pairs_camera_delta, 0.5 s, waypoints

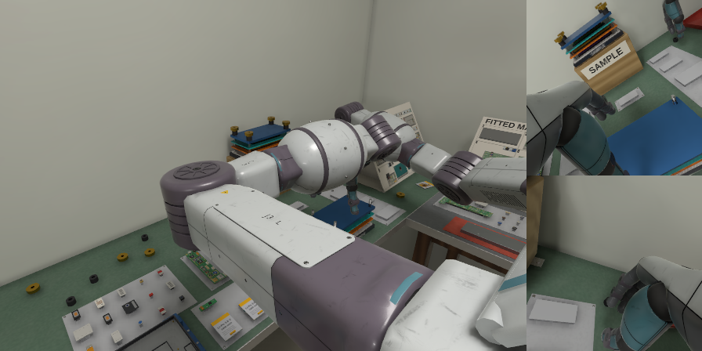R 266 -63 1343, 3 91 41, -34 -38 86, 34, tips 21 31 153, 33 85 154, 9 85 154. L 207 69 915, 3 89 45, 66 32 -68, 117, tips 21 11 153, 34 -127 154, 9 -127 155. Base. Camera 1466, -3 -90 -44

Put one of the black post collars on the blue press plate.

R: position x=-25 y=-3 z=+63 rotation rx=+1.5 ry=+2.3 rz=+0.9 grip=+1 thumb thumb_x=+0 thumb_y=+0 thumb_z=+0 index index_x=+0 index_y=+0 index_z=+0 middle middle_x=+0 middle_y=+0 middle_z=+0 | L: position x=-3 y=+1 z=-3 rotation rx=-0.2 ry=-0.1 rz=+0.0 grip=+1 thumb thumb_x=+0 thumb_y=+0 thumb_z=+0 index index_x=+0 index_y=+0 index_z=+0 middle middle_x=+0 middle_y=+0 middle_z=+0 | base forward=+0 left=+0 turn_left=+0.0
